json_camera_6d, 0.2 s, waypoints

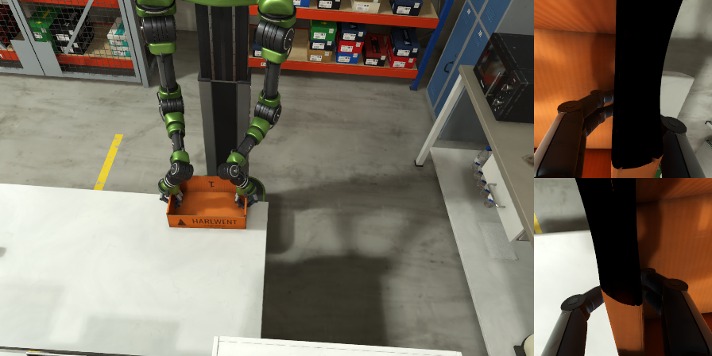R -429 115 1849, -3 66 75, 100 3 1, 4, tips 0 -8 143, 12 13 145, -12 14 145. L -95 123 1874, -3 66 75, 100 4 0, 6, tips 0 10 143, 12 -14 145, -12 -13 145. Base. Camera 2354, 5 -63 -77
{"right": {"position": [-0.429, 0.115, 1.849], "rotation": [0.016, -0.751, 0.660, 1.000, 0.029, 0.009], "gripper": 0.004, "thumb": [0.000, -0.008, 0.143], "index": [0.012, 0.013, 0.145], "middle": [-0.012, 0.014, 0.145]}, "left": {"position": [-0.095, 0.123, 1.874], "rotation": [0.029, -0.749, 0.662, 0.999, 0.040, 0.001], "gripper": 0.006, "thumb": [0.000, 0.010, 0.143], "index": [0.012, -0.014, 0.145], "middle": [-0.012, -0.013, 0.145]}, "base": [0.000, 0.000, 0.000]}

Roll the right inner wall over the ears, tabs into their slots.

{"right": {"position": [-0.429, 0.124, 1.859], "rotation": [0.005, -0.750, 0.662, 0.998, 0.050, 0.049], "gripper": 0.000, "thumb": [0.000, -0.005, 0.142], "index": [0.012, 0.007, 0.142], "middle": [-0.012, 0.006, 0.142]}, "left": {"position": [-0.094, 0.127, 1.882], "rotation": [0.031, -0.753, 0.658, 0.999, 0.034, -0.008], "gripper": 0.000, "thumb": [0.000, 0.005, 0.141], "index": [0.012, -0.011, 0.144], "middle": [-0.012, -0.007, 0.144]}, "base": [0.000, 0.000, 0.000]}
